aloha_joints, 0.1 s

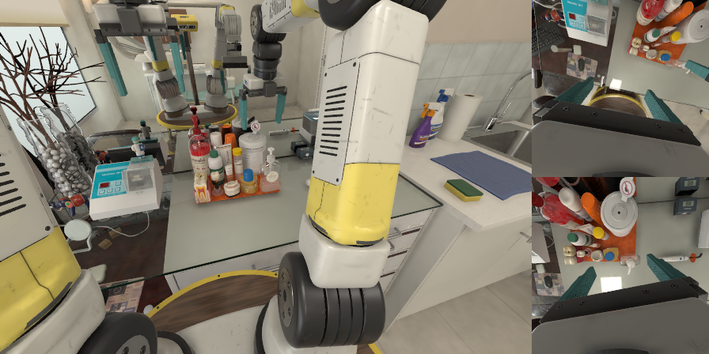R joints 11 13 13 90 -11 68 -6, 601 -205 270, 18 3 -98, 17 -99 0, 110. L joints -21 11 -1 72 -9 100 19, 508 69 410, 0 0 -100, 0 -100 0, 110. Camera -52 -26 520, 79 -23 -57, -28 -96 0
[-0.368, 0.193, -0.009, 1.257, -0.150, 1.747, 0.336, 1.00, 0.190, 0.225, 0.224, 1.564, -0.196, 1.187, -0.100, 1.00]

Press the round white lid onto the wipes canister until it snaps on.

[-0.368, 0.193, -0.009, 1.257, -0.151, 1.745, 0.337, 1.00, 0.194, 0.202, 0.224, 1.589, -0.189, 1.191, -0.104, 1.00]
